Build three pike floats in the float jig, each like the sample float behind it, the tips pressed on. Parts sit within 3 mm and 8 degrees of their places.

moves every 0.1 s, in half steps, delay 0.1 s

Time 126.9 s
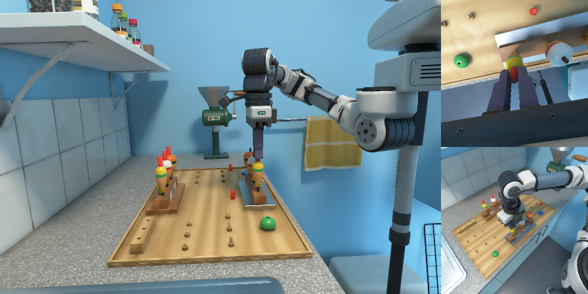C511 R522542426500600500497500600012e566496505

R500506500
R500504500502500501513
hold
hold
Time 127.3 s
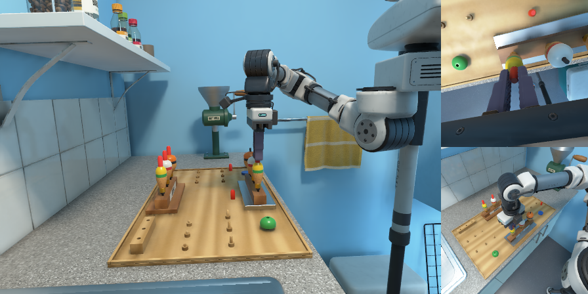C511 R522543426498600502497498600012e566495505

hold
hold
R500502500
hold
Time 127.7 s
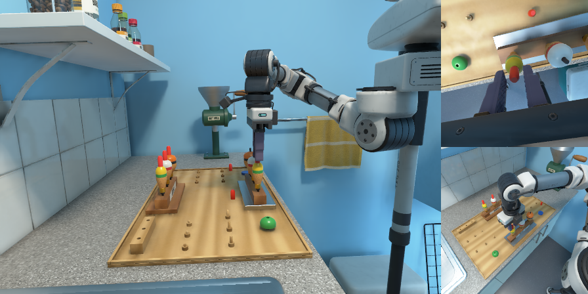C511 R522543426498600502497498600025e566495505

hold
hold
R493478499
R481460498
R464470497
